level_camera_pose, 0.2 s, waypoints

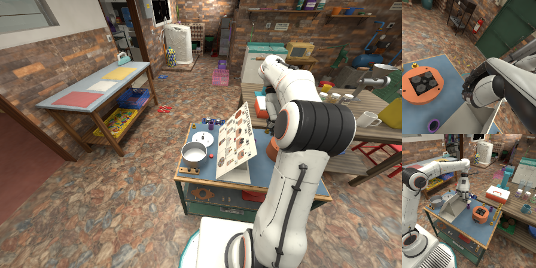R 367 464 490, 3 100 6, 32 4 -95, 6, tips 21 52 176, 34 81 178, 9 78 177, -14 61 79, -32 59 72. Base. Camera 730, 0 71 71, 100 0 0
R592616372503600506532504405006t500500500i500500500m500500500r500500500l500500500 B500500500

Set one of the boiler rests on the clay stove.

R601626374503600501530500405000t502514495i498491497m499495498l501500500
